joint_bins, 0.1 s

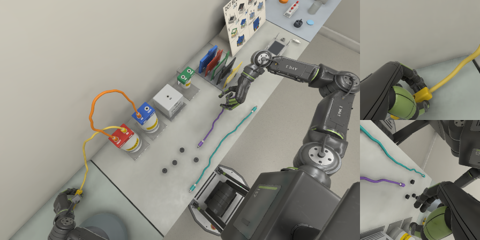R joints 67 85 -65 106 -44 76 30, 396 -297 1001, 58 52 -63, -78 59 -23, 27, tips 15 25 124, 24 68 125, 6 68 125, -10 40 66, -22 39 59. L joints 47 35 -11 49 44 -56 1, 655 459 834, 12 -21 -97, -96 -27 -6, 17, tips 15 -30 124, 24 -63 125, 7 -62 125, -10 -40 65, -21 -39 59. Torso joints 400. Base. Camera 316 78 1670, 24 -25 -94, -76 -65 -2

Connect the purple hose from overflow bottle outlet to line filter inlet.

128 128 128 128 128 128 128 72 128 128 128 128 128 128 128 128 128 128 128 128 128 128 128 128 128 128 128 128 128 128 4 128 129 128 128 128 128 128 128 128 128 128 128 128 128 128 128 128 128 128
